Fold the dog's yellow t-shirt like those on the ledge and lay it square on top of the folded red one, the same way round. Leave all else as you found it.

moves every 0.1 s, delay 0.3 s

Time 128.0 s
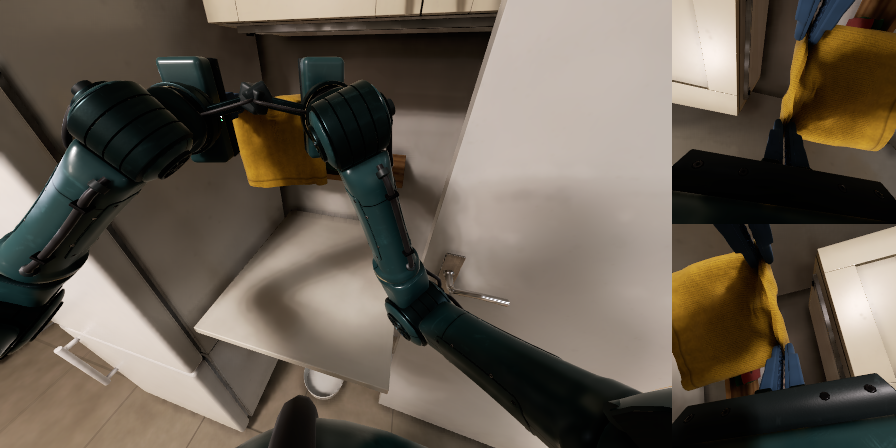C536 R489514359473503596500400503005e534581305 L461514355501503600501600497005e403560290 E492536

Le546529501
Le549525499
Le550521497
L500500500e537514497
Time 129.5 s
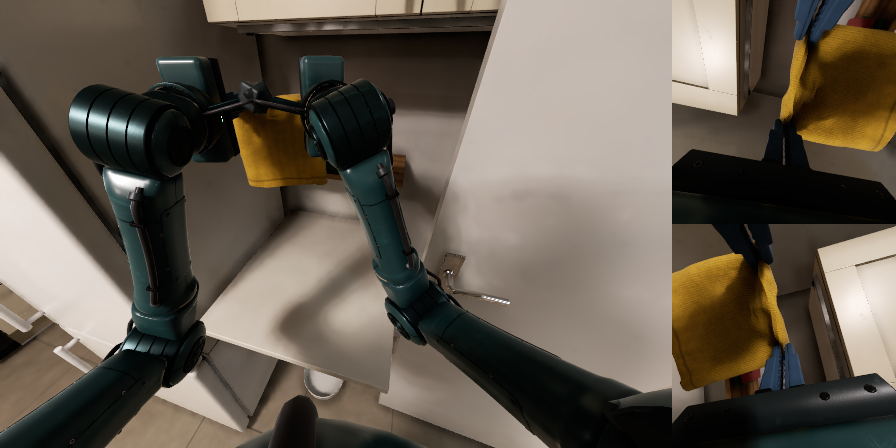C536 R489514359473503596500400503005e534580305 L461514355501503600501600497005e439583291 E492536

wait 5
B501501499
B504505492
B510511480
B517518467
B523524456
B528528448
B531531442
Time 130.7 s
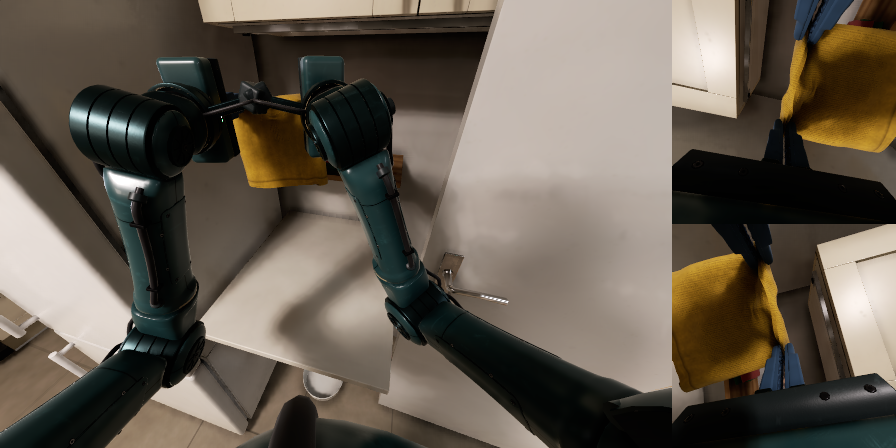C536 R489513359473503596500400503005e534581305 L460513355501503600501600497005e439583292 E492536

B533533438
B533534437
B532532440
B529529445
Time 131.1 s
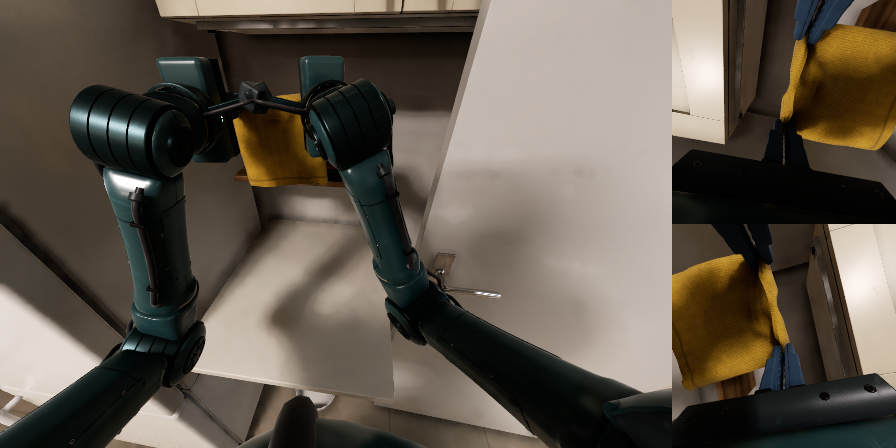C536 R489513359472503596500400503005e534580305 L461514355501503600501600497005e439583291 E492536

B524525453
B519520463
B513514475
B506507487
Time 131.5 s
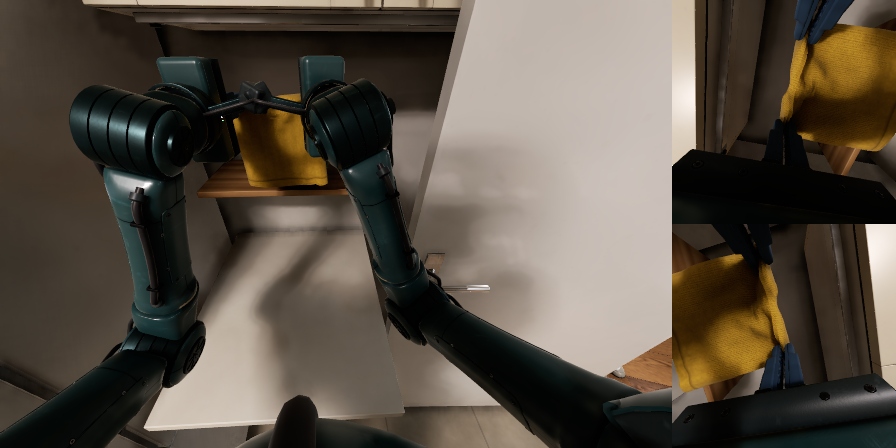C536 R489514359472503596500400503005e534580305 L461514355501503600501600497005e439583291 E492536

hold
hold
hold
hold
